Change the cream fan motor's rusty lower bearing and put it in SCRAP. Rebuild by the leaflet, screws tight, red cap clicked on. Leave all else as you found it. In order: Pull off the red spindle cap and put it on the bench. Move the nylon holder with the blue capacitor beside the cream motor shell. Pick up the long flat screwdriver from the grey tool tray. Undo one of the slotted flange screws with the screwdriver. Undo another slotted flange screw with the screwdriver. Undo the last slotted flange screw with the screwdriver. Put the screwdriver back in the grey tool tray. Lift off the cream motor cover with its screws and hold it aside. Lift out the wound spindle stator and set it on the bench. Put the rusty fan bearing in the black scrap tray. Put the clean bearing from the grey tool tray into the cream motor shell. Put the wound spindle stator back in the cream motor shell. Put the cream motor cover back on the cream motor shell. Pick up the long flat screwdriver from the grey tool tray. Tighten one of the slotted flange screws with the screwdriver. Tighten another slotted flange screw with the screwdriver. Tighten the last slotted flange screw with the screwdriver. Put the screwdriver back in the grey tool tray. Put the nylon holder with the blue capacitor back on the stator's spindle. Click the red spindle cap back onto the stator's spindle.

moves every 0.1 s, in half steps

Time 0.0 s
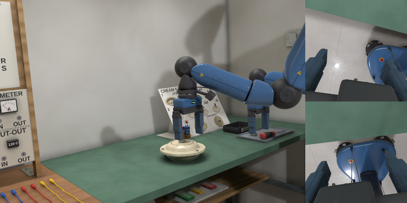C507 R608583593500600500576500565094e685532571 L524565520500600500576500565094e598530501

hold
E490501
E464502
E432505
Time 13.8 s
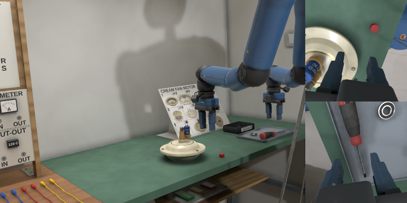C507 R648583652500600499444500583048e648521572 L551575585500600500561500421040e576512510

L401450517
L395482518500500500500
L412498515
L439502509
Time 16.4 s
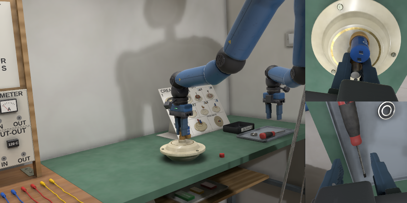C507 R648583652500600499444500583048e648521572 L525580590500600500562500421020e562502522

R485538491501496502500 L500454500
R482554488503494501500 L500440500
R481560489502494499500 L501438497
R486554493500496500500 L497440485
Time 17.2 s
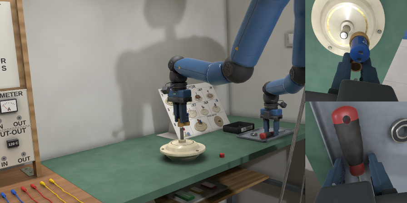C507 R643603649500600500440500580042e647521573 L522565577500600500562500422020e565510509

L483562397500502500500
L484570406
L486578416
L490582433498500501500
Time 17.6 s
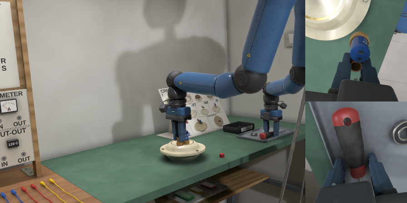C507 R643604649500600500440500580042e647521573 L519580556500600501561500421020e570516495

L492582451
L495574474
L499562491
L500546500
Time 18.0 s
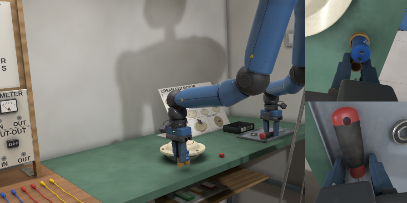C507 R643604649500600500440500580042e647521573 L518597549500600500561500421020e570517493

R500500500500500500460 L500530500
R500500500500500500460 L500514500
R502500499500500500460
hold
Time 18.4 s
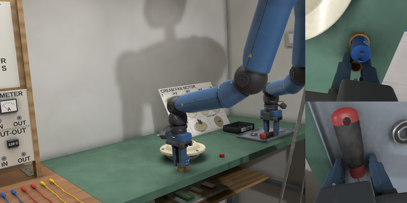C507 R643604649500600500440500580042e647520573 L517601549500600500561500421020e569516494

R500500500
R498500501500500500472
hold
R500500500
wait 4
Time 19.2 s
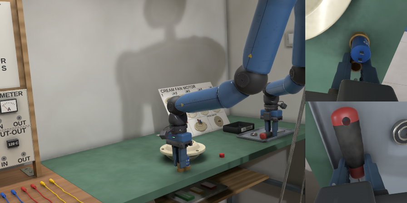C507 R643604649500600500440500580027e647521573 L517601549500600500561500421020e569516494

hold
hold
L502502499500500500520
hold
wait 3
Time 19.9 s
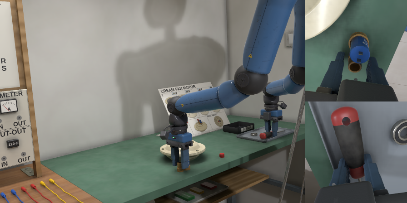C507 R643604649500600500440500580027e647521573 L518601549500600500561500421040e569516494

hold
R500486500
R500462500
R484442494496500505500 L500484500
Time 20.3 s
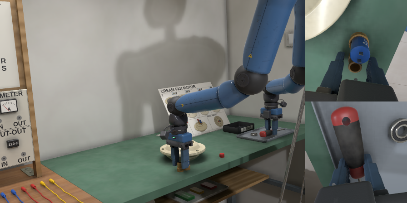C507 R643600649500600500440500580027e647521572 L518601549500600500561500421040e569516494

R456430481491502515500 L500458500
R428434466484502527500 L504430502500498500510
R404448455476504537500 L508408509500492500500
R389460451472504542500 L522396519500484500500
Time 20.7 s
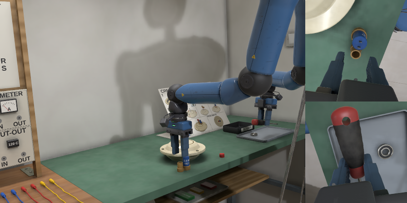C507 R628587642482598489442498581027e647521570 L518587550499600500563501423042e572518491

R386462450472504545500 L535394532499474498500
R386460450472504545500 L546396542499466498500
R387458452473504544500 L550396544501464497500
R387458452473504544500 L548396545504464499500
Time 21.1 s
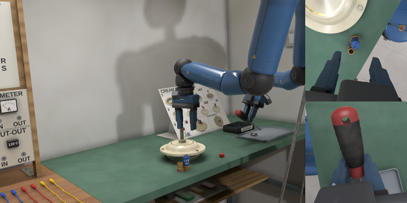C507 R604578632452583472445496583027e646521570 L528564558500600501579501439050e574517494

R388456449472506545500 L547396546509462503500
R389454451472506545500 L546396549518462505500
R390454452472506545500 L545396554529462508500
R391454454473506544500 L544408567529456505500
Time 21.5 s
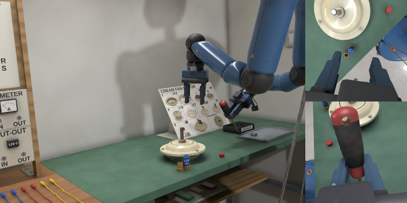C507 R579569621428556459449497586027e645521570 L537541569493599514593511465050e576517497

R391454454473506544500 L542424587524446496500
R394454454473506544500 L536446603513440487500
R397454459472504542500 L528474613501436480500
R413462469476504537500 L520494611489436479500
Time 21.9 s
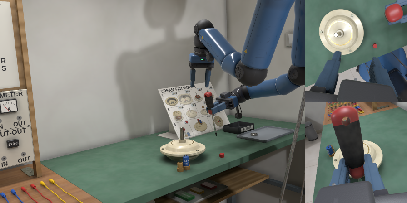C507 R556559610414522454452499588027e643521571 L545529590492598520599506509050e574510513

R438474478483504525500 L516506597478442481500
R461482485489504517500 L514514579476452485500
R482490490 L510534548482468490500
R497496495 L506552520490484495500
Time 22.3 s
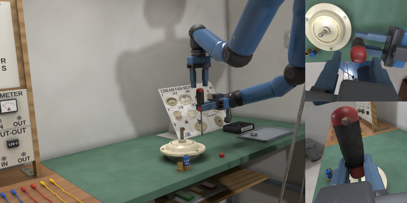C507 R547555607411507454454500589027e641520573 L548532607499600503591500542050e571496532

L502562503
L499562498
R500500500498500501500 L499560498
L500546500500500500460
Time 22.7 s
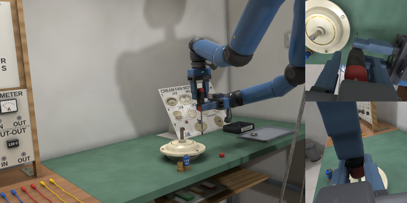C507 R547555607411506454454500589027e641520573 L548546608500600500589500545050e571497532

L500524500500500500460
L500506500501500502460
hold
hold
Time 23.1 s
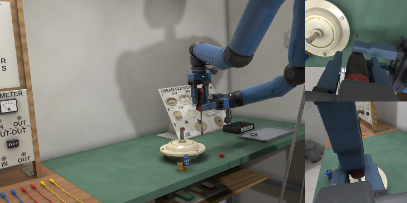C507 R547555607411506454454500589027e641520573 L548550608500600500589500546039e571497531

L502498499500500500461
hold
L500500500
hold
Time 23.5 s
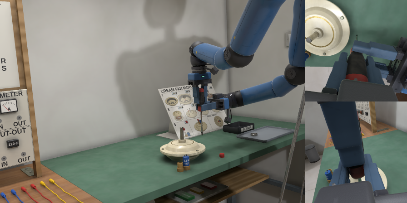C507 R547555607411506455455500589027e641520573 L549550608500600500589500546030e572497531

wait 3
R501498497500496500500
L499498498
R501498497
R501498497
hold
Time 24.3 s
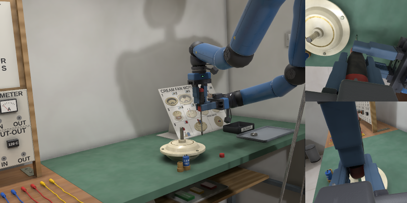C507 R546554607411506455455500589027e641520573 L548549608500600500588500547030e571497531

hold
R502498499501498502523
hold
R502498499500498500500
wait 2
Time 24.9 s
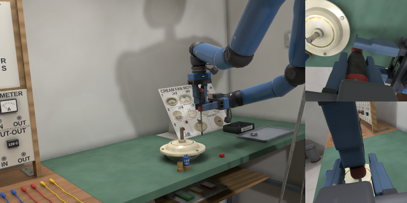C507 R547554607411506455455500589042e641520573 L548550608500600500589500546030e571497531

hold
R507500503
R525500512
R546502523502500496500
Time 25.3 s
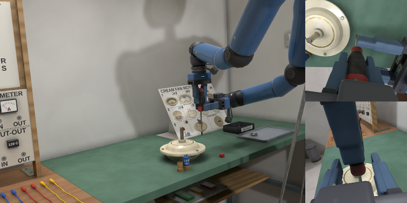C507 R549554608411506454454500589050e641520573 L548550608500600500589500545030e571497531

R562508529509500485500
R562518529516500470500
R540528517524500453500
R520534506529498443500
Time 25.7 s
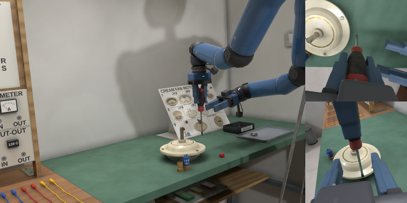C507 R561558614415530457454500589050e645521569 L549550608500600500589500546030e571497531

R514534503530500440500
R513532506529500443500
R512524507524500456500
R509514506516500470500
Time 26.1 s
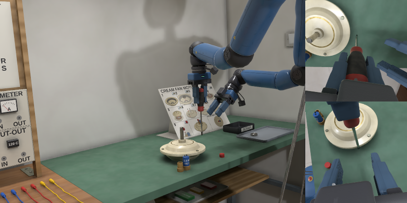C507 R563565614436569467454500589050e645521567 L548550608500600500589500546030e571497531

R506508501507500486500
R503502501502500496500
R502500499
hold
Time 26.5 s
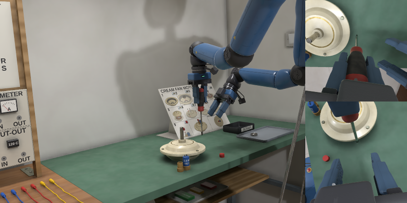C507 R564566615441574470454500589050e645521567 L548550608500600500589500546030e571497531

L497500499500508500500
L488500500500528500500
L481500503500552500500
L472502504500578500500
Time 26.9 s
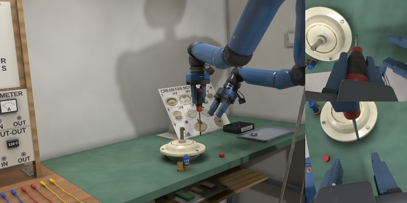C507 R564566615440574469454500589050e645521567 L546550608500600500597500526030e570497532

L464504507500596500500
L461506506500604500500
L461504506502604499500
L464502504500600500500
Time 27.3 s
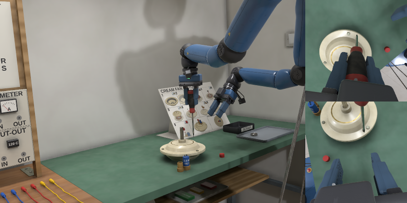C507 R564566615440574469454500589050e645521567 L539551609500600500592500461030e566493535

L469502504500588500500
L478504503500564500500
L487506502501540502500
L493508500501520502500
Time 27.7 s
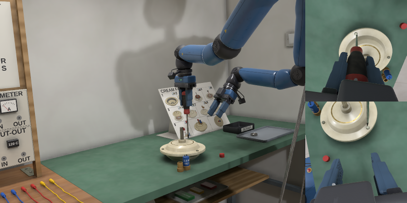C507 R564566615440574469454500589050e645521567 L533552610500600500556500417030e563490536

L497510499
L500510500
L502508499
hold
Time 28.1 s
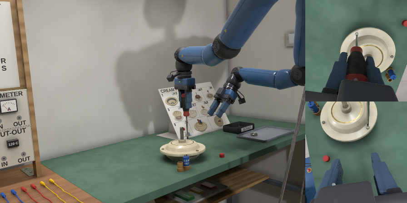C507 R564566615440574469454500589050e645521567 L532555610500600500551500414030e563490536

hold
hold
L500500500500506500500
L498502501500510500500
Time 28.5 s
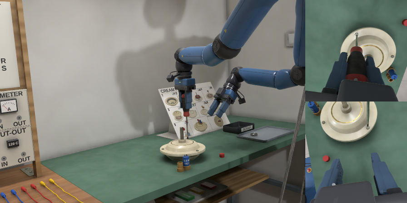C507 R564566615440574469454500589050e645521567 L532555610500600500549500413030e563490536

L498506501500508500500
L499510498500502500500
L499508498500492500500
L500502500500486500500
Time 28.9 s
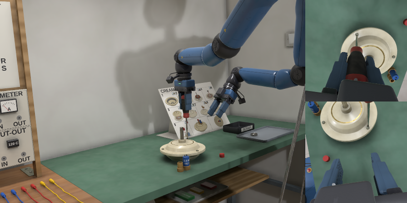C507 R564566615440574469454500589050e645521567 L532556610500600500550500413030e562489537

L502502499500490500500
hold
hold
L500502500500456500500
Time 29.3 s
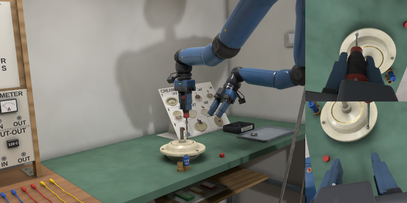C507 R564566615440574469454500589050e645521567 L532556610500600500556500417030e563489537

L500504500500410500500
L499504498500392500500
L499504498500392500500
L499504498500392500500
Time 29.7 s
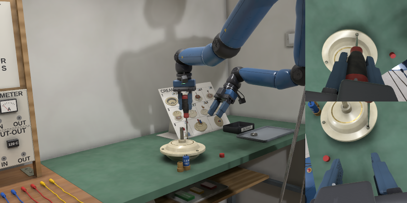C507 R564566615440574469454500589050e645521567 L532556610500600500596500473030e562489537

L499504498500392500500
L501504497500390500500
L501504497500390500500
L502504499500392500500
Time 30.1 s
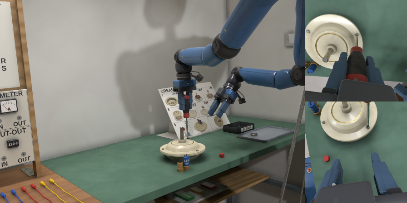C507 R564566615440574469454500589050e645521567 L532556610500600500586500552030e562489536

L502504499500392500500
L502504499500390500500
L502502499500390500500
L502502499500392500500
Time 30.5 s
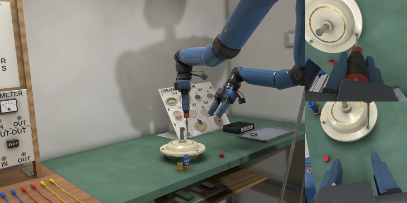C507 R564566615440574469454500589050e645521567 L532556610500600500510500599030e563490536

L502502499500392500500
L502502499500392500500
L502502499500392500500
L500502500500392500500
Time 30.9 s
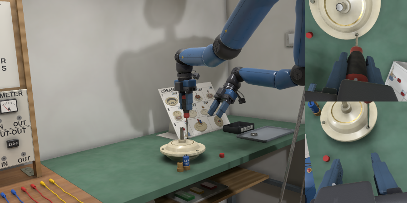C507 R564566615440574469454500589050e645521567 L533556610500600500434500575030e563490536

L500502500500392500500
L500500500500392500500
L501496502500402500500
L500490500500456500500
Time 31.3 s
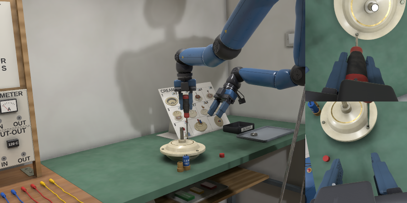C507 R564566615440574469454500589050e645521567 L533556610500600500401500513030e563490536

L500484500500516500500
L502488499500568500500
L501494497500596500500
L499498498500582500500
